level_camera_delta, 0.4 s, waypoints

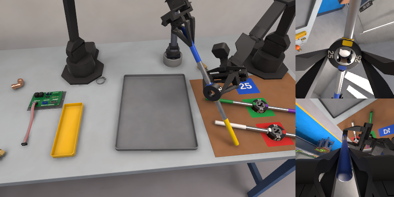R 124 321 513, 47 76 -46, 48 22 85, 15. L 206 458 437, -61 -4 -79, 67 -55 -50, 59. Camera 647, -2 75 67, 100 2 0

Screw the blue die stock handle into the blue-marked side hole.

R497500498544575456490 L500500500500500500490
